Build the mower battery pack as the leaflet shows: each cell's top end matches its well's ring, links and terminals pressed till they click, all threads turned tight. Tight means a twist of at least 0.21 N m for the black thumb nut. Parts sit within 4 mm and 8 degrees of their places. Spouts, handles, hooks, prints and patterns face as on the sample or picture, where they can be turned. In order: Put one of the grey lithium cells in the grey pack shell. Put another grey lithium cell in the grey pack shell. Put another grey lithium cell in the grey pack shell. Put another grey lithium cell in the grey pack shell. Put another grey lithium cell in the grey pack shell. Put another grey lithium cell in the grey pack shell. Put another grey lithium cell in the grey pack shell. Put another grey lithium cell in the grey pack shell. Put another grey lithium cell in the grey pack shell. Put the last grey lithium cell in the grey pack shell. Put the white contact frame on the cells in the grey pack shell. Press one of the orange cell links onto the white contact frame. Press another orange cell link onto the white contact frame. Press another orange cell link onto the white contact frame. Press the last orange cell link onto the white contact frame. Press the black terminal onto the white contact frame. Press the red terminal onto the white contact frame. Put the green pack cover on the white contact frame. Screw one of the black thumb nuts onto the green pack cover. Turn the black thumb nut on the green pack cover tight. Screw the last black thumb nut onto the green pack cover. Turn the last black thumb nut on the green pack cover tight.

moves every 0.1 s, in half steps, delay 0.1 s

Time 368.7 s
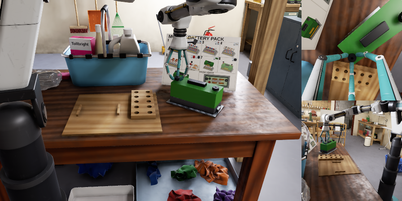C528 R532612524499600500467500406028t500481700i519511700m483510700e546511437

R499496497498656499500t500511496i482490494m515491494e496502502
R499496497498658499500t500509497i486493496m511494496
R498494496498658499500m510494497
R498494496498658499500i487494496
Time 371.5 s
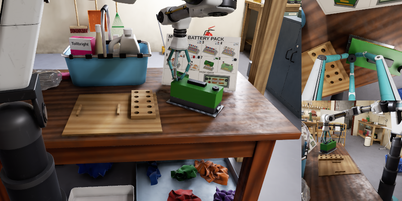C528 R533613524499600500565500424024t500482698i517509699m485510699e546512436

hold
R497494498500496500500t500508498i486493496m511491496
R497494498500488500500t500503499i495498499m504497499
R497494498500468500500t500499500i501500500m499500500
R499496497502442501500t500499500i501500500m499501500
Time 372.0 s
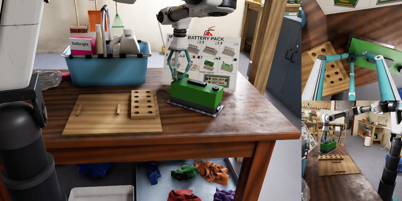C528 R533613524499600499566500425025t500482698i518509700m484510699e546512436

R499496497502406501500t500498500i501500500m498501500
R499496497502376501500t500497500i501500500
R499496497502356501500t500499500e496498507
R499496497502348501500
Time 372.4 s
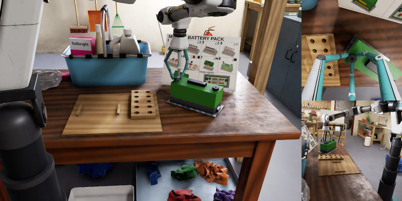C528 R532613524499600500591501459030t500479698i520510700m482511700e546512436

R499496497503344499500
R500496496503344499500i500500499
R499498497502342501500
R499498497500342500500
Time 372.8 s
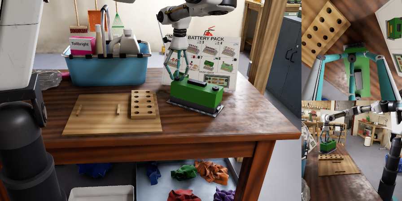C528 R532613524499600500591501542031t500479698i520510700m481512700e546512436

R498498496500342500500t500498500i501501500m498501499
R498496496500342500500t500498501m498501500e495498509
R499496497502344501500i501501500
R499496497502344501500t500499500
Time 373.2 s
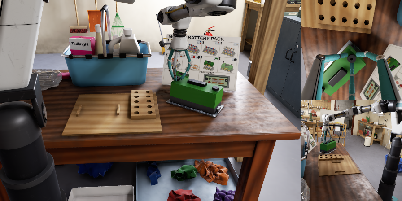C528 R532613524499600500526501596033t500478699i521511699m480512699e546512437

R499496497502344501500t500499500i500501500
R498496496502342501500
R498496496502342501500
R498498496503342499500
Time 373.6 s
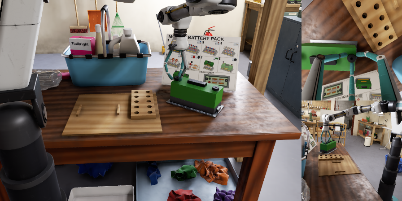C528 R533613524499600500443500582035t500476699i521512699m479513699e546511437

R498498496503342499500
R498498499501342498500
R498496499500342500500e493500508
R498496499500342500500
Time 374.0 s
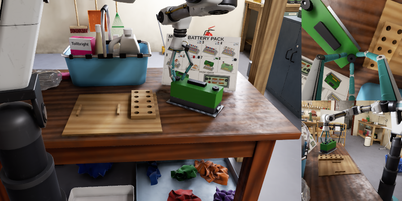C528 R533613524499600500400499509035t500476699i521512699m479513699e547511436

R499496497502342501500
R498496496502342501500
R498496496502344501500
R498496496502348501500
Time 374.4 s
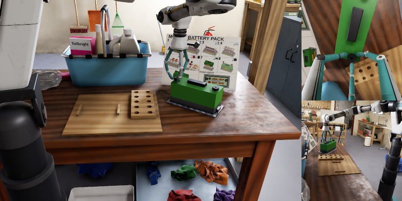C528 R533613524499600500429499430035t500476699i521512699m479513699e546511437

R498496496502370501500
R499496497503396499500
R499496497501426498500e496498507
R499496497501446498500
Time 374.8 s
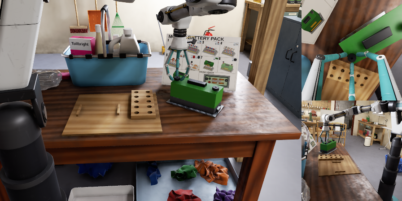C528 R532613524499600500497500400035t500476699i521512699m479513699e546511437

R497496498500468500500
hold
hold
hold
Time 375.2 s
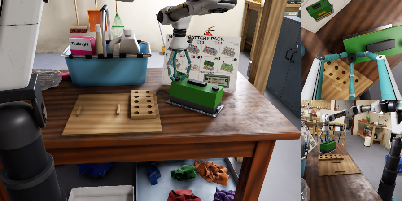C528 R532613524500600500520500402035t500476699i521512699m479513699e546510437

hold
R499496497500504500500t500502500i498499500m502498500
R499496497500510500500t500504500i496498500m504497500
R499498497500530500500m504497500
R499498497500556500500t500504500i496498500m504497500
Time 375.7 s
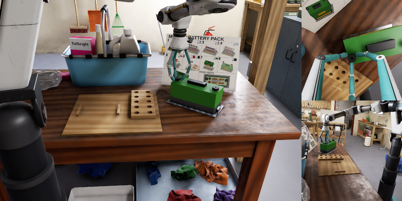C528 R532613524499600500519500402031t500478699i519511699m481511699e546510437

R498498496500592500500t500504500i501500500m504497500
R498496496500624500500t500499500i499500499m501499499
R498496496498644499500t500504498i491496497m507495497
R500498496498654499500t500509497i484493495m511492495
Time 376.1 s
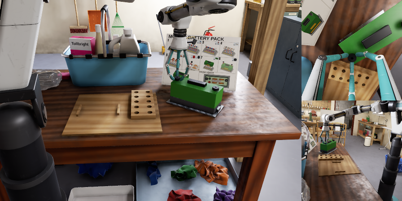C528 R532613524499600500477500403027t500481699i520510700m484510700e546511437

R499496497498656499500i487494496m511493496
R499496497498658499500e496502502
R498496496498658499500
R498496496498658499500m510492497
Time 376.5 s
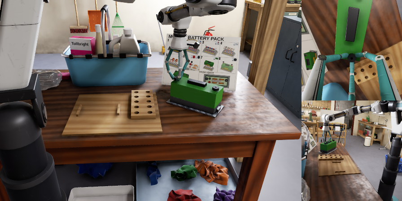C528 R533613524499600500412499453025t500481699i517509699m485510699e546511437

R498496496498658499500
R498496496500656500500
R498496496500656500500e497502505
R498496496498658499500
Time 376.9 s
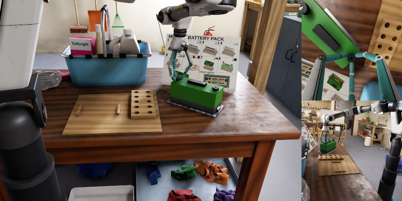C528 R533613524499600500407499538025t500481699i516509699m484509699e546511437

R498496496498658499500t500511497i488493496m513491495
R498498496498658499500t500509498i490494497m511492496
R496496495500658500500t500510497i489494496m512492495
R495496497500658500500t500511497i487493496m514490495
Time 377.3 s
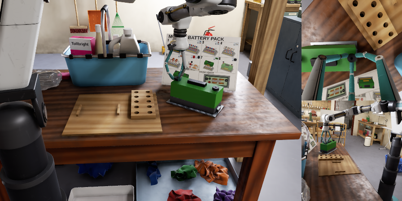C528 R533613524499600500469500595024t500481699i516509699m484509699e546511437

R497496498500658500500t500512496i485491495m516489494
R497496498498658499500t500513496e494504506
R497496498498658499500m517489493
R497496498500658500500
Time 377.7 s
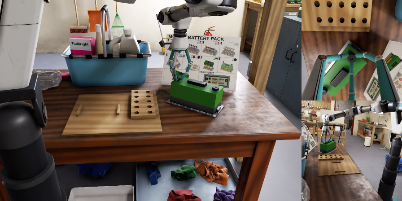C528 R533613524499600500553500585024t500481699i516509699m484509699e546512436

R497496498500658500500m516488493
R497496498500658500500
R497496498500658500500
R497496498500652500500e496502507
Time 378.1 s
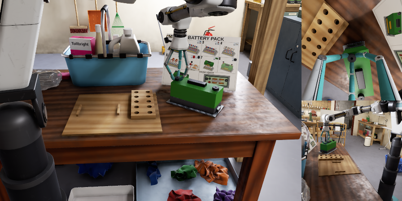C528 R533613524499600500599501513024t500482699i516509699m485509699e546512436

R497496498500630500500
R497496498500602500500
R497496498500574500500
R497496498500554500500
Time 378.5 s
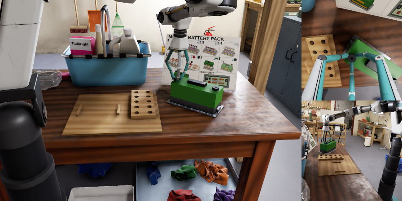C528 R533613524499600500581501442024t500482699i517510699m485509699e546512436

R498496499500532500500i484490494m515488494
hold
R498496499500506500500
hold
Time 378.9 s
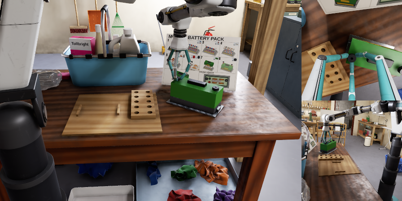C528 R533613524499600500566500424024t500482699i517509699m485509699e546512436

hold
hold
R497496498500496500500t500506498i492495497m508494497
R497496498500488500500t500499500i500500501m500500501
R498496499500468500500i501500500m499500500
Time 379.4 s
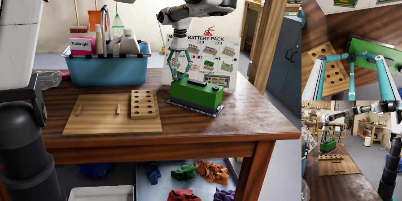C528 R533613524499600500565500424024t500482699i517510699m485510699e546512436

R498496499501442498500t500498500i501500500m498500500
R499498497503408499500t500498500i501500499m498500499
R499498497502376501500t500497500i502500499m499501499
R500496496502356501500t500499500
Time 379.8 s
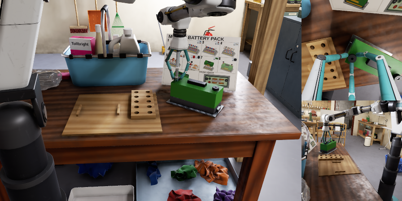C528 R532613524500600500583500444030t500479699i519511699m481510699e546512437

R499496497500348500500m500501500
R499496497500344500500e495498509
R499496497500344500500
R499496497502342501500t500499500m498500500
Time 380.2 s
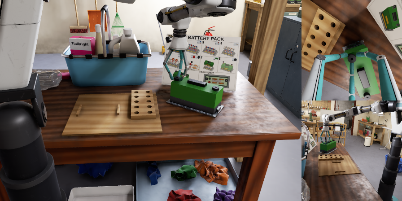C528 R532613524499600500599501510032t500478699i521511699m481512699e546512437

R498496496502342501500
R498496496502342501500t500498501i500501501
R498498496502342501500
R499498497502342501500
